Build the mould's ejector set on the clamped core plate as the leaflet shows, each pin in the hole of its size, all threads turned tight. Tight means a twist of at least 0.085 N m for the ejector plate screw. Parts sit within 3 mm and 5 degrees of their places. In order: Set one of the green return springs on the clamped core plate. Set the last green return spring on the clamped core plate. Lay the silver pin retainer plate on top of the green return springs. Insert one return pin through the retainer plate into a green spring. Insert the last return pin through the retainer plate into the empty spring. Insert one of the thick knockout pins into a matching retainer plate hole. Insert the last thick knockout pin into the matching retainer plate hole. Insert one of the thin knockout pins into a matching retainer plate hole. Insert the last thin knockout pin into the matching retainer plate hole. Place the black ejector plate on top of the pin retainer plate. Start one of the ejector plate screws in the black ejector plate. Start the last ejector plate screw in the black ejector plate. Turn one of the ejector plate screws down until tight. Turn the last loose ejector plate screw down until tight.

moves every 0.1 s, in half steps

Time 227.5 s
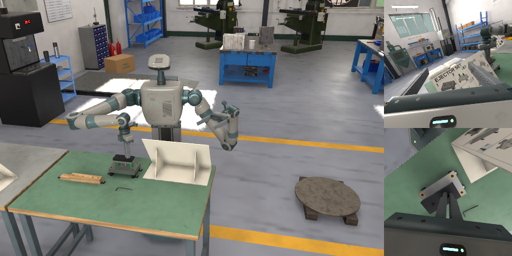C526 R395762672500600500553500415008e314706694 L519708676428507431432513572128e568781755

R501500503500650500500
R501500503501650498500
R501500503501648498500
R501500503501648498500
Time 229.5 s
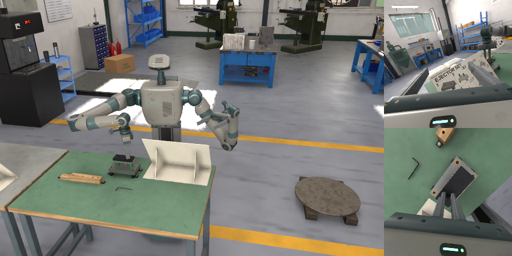C526 R395762672500600500469500595017e314709694 L519708676428507431432513572128e568781755

R499498502500454500500e500494500
R499498502500408500500
R499498502498374499500
R499500502498360499500
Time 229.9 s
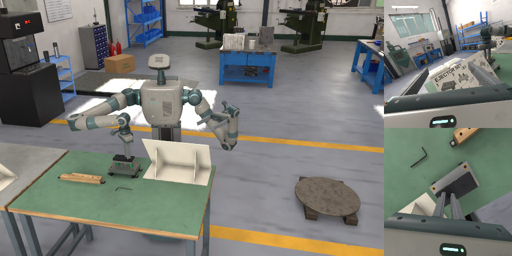C526 R395762672500600500442500581017e314708694 L519708676428507431432513572128e567781756

R499500502499354502500
R499498502499352502500
R499498502499350502500
R499498502500350500500e498490499
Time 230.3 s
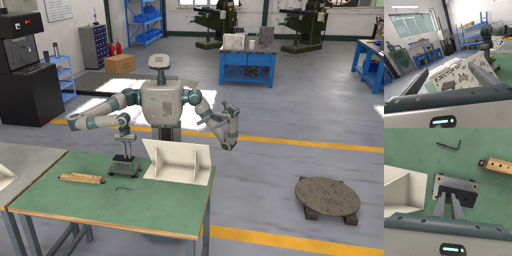C526 R395762672500600500401500514017e314708694 L519708676428507431432513572128e567781756

R498500504500352500500
R499498502500352500500
R499498502497352501500
R499498502497350501500
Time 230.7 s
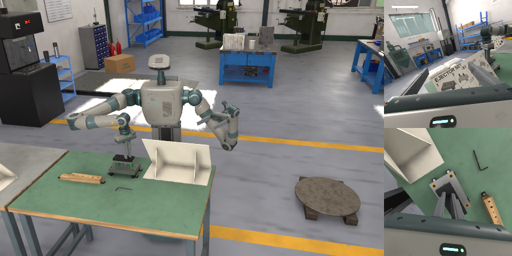C526 R395762672500600500423500436017e314707694 L519708676428507431432513572128e568781755

R499498502497350501500
R499498502500352500500
R499498502500352500500
R499498502499352502500e504494497
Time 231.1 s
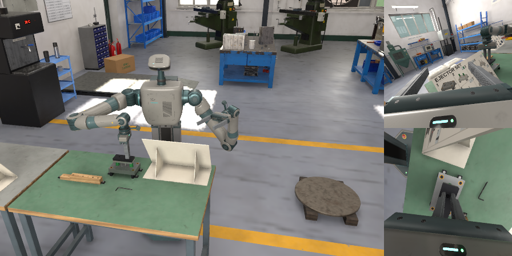C526 R395762672500600500507500400017e314707694 L519708676428507431432513572128e568781755

R499498502499350502500
R501498503497350501500
R501500503500350500500
R498500504500352500500
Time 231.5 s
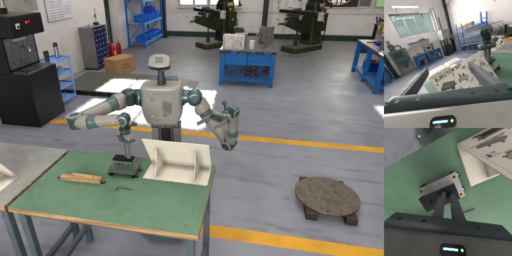C526 R395762672500600500579500439017e314707694 L519708676428507431432513572128e567781755

R498500504500352500500
R499498502498352499500
R499498502498350499500e500490500
R499498502497350501500
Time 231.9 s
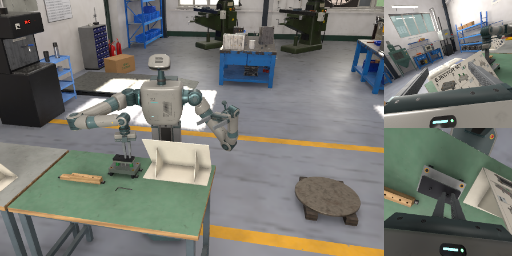C526 R395762672500600500599500517017e314706694 L519708676428507431432513572128e568781755

R499498502499350502500
R499498502500360500500
R499498502500398500500
R499498502500442500500
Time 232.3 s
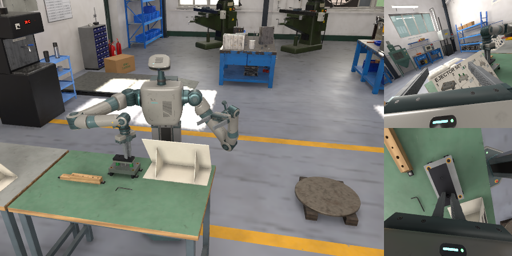C526 R395762672500600500559500581017e314705694 L519708676428507431432513572128e568781755

hold
hold
hold
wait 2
R499500502
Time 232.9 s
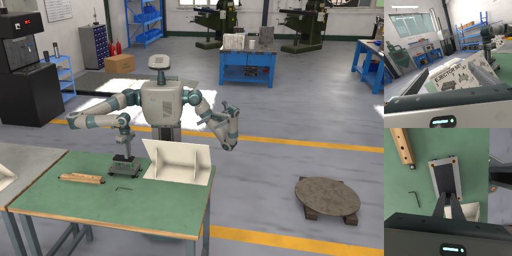C526 R395762672500600500550500587017e314705693 L519708676428507431432513572128e568781755

R499500502500500500483
hold
hold
hold
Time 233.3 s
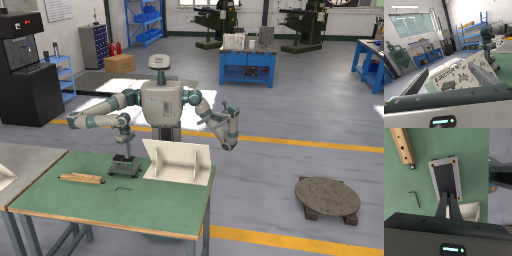C526 R395762672500600500550500587008e314705693 L519708676428507431432513572128e568781755

R499500502500508500500
R499500502500546500500
R499500502500592500500
R499500502500626500500
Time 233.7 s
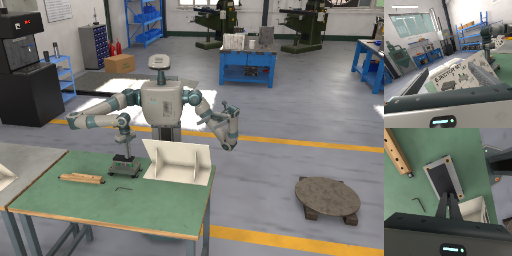C526 R395762672500600500567500574008e314706693 L519708676428507431432513572128e568781755

R499500502500642500500
R499500502498646499500
R499500502498648499500
R499500502500648500500e500500500
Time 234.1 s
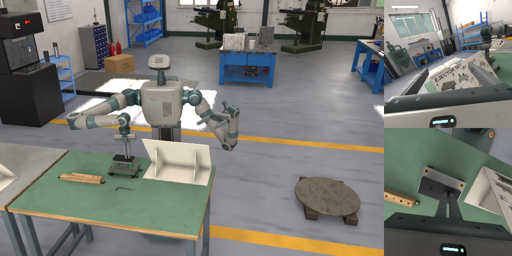C526 R395762672500600500600500493008e314707694 L519708676428507431432513572128e568781755

R499500502501648498500
R501500503501648498500
R501500503501650498500
R501500503500650500500
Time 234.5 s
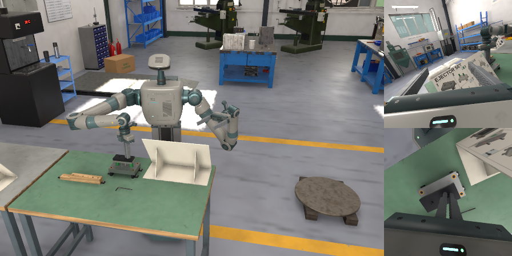C526 R395762672500600500570500428008e314707694 L519708676428507431432513572128e567781756

R501500503500650500500
R501500503501648498500e503500499
R501500503501648498500
R501500503501648498500
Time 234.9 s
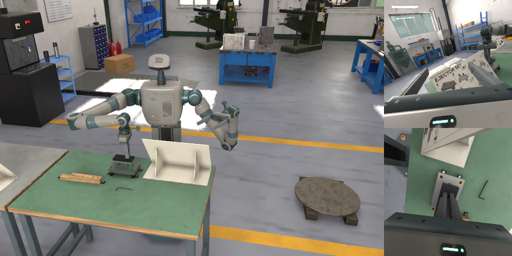C526 R395762672500600500483500401008e314707694 L519708676428507431432513572128e567781755

R501500503501650498500
R501500503501650498500
R502500501501650498500
R500500500501648498500
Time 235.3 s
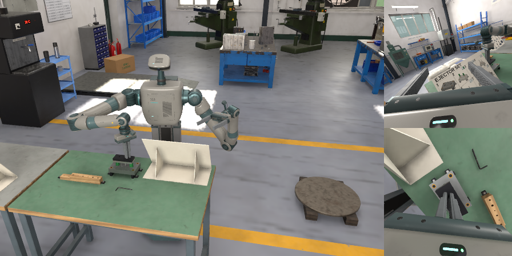C526 R395762672500600500415500447008e314708694 L519708676428507431432513572128e568781755

R500500500500648500500
R500500500500648500500e501498498
R500500500500650500500
R500500500498650499500
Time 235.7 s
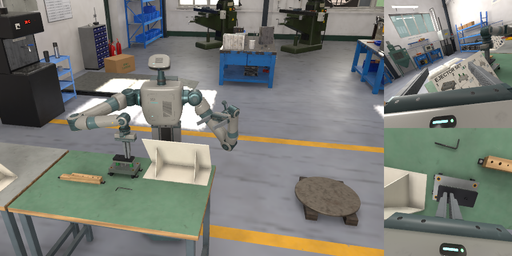C526 R395762672500600500404500527008e314708693 L519708676428507431432513572128e568781755

R499500502498650499500
R499500502498648499500
R499500502501642498500
R499500502501608498500
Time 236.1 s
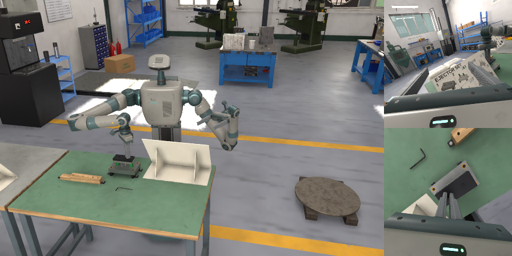C526 R395762672500600500445500584008e314709694 L519708676428507431432513572128e568781755

R499500502501568498500
R499500502500536500500
R501500503498520499500
R501500503498512499500
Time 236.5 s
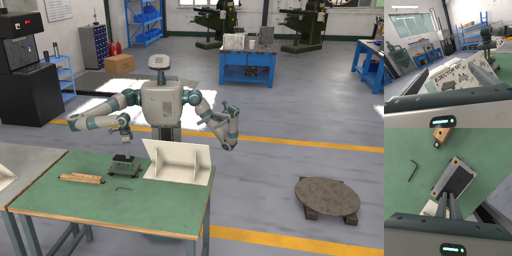C526 R395762672500600500474500597009e314709694 L519708676428507431432513572128e568781755

hold
hold
hold
hold
R499500502500500500510
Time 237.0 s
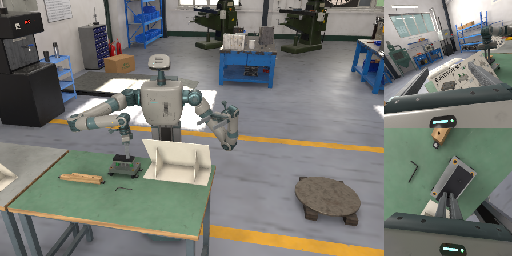C526 R395762672500600500476501597009e314709694 L519708676428507431432513572128e568781755

R499500502500500500508
hold
R499498502
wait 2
R499486502
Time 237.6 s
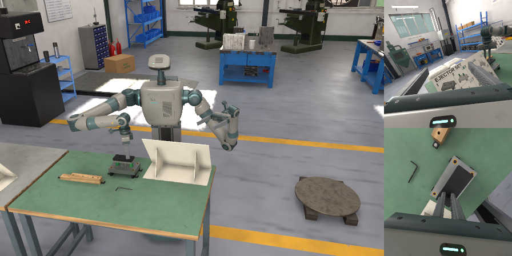C526 R395762672500600500476500597017e314709694 L519708676428507431432513572128e568781755

R499474502500500500504
R500462500497494501500e500472496
R500454496496486503513e502456492
R500446491491472504500e502448492
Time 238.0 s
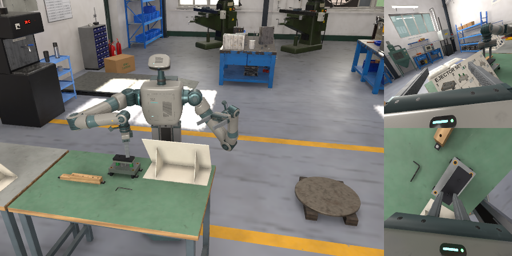C526 R395757672500600499473501596031e314705693 L519708676428507431432513572128e567781756

R499442484487460507516e505442489
R500432478482444509500e506438492 Le502500496
R500426473478432512518
R503418468474422512500e499428502
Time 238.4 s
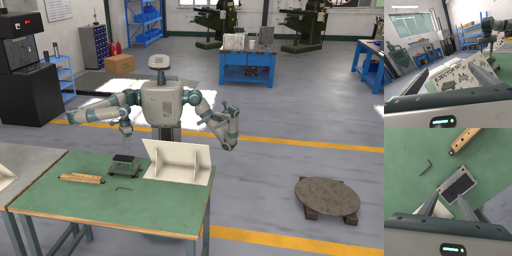C526 R395747668497599489448508585065e315696692 L519708676428507431432513572128e568781755

R501416467473416513514e493424510
R501418467474418512500e490434515
R501424471476426512508e487450516
R504436475479438510500
